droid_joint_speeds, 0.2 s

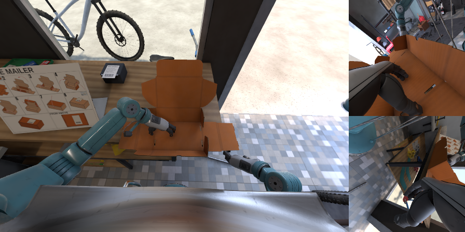R joints -33 23 4 120 41 -39 -93, 305 -288 -27, 59 -31 -75, 28 94 -16, 56, tips 15 11 124, 21 82 125, 4 82 125. L joints 26 23 -39 97 59 -75 -53, 389 70 17, 1 -1 -100, -1 100 -1, 78, tips 15 1 125, 21 -92 125, 4 -93 125. Torso joints 351. Base. Head 1 57. Camera 122 2 594, 54 1 -84, 2 -100 0

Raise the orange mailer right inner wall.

[0.00, 0.00, 0.00, 0.00, 0.00, 0.00, 0.00, 0.41, 0.000, 0.000, 0.000, 0.000, 0.000, 0.000, 0.000, 0.000, 0.000, 0.00, 0.00, 0.00, -0.01, 0.00, 0.00, 0.00, 0.20, 0.000, 0.000, 0.000, 0.000, 0.000, 0.000, 0.000, 0.000, 0.000, 0.000, 0.000, 0.000, 0.00, 0.00, 0.00]
